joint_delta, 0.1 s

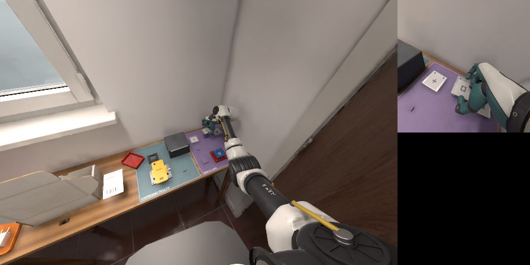R joints 47 14 58 36 -70 -13, 659 -276 46, -5 30 -95, 99 17 0, 30, tips 15 16 108, 16 78 108, 6 44 70, -10 41 62, -21 40 56. Torso joints 306. Base. Camera 104 -30 647, 66 -23 -71, -32 -95 2

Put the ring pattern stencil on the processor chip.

R475506542504488513498t500501499i500498500m500500500r500500500l500500500
